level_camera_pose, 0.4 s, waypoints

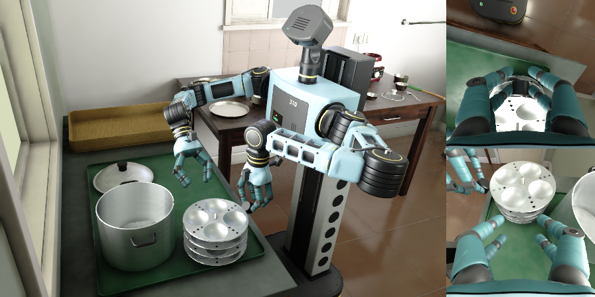R -55 612 903, 33 68 -65, -89 0 -46, 50, tips 19 -33 131, 19 33 131, -19 33 131, -19 -33 131. L 116 642 840, 0 100 0, 58 0 -82, 22, tips 19 19 131, 19 -19 131, -19 -20 131, -19 20 131. Base. Camera 767, 2 49 87, 100 -4 0
R486653476533568435411500454050t500500500i500500500m500500500r500500500 L529660460500600500558500418022t500500500i500500500m500500500r500500500 B500500500

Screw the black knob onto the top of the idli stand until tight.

L532661462500600500558499418022m500517494r500483494
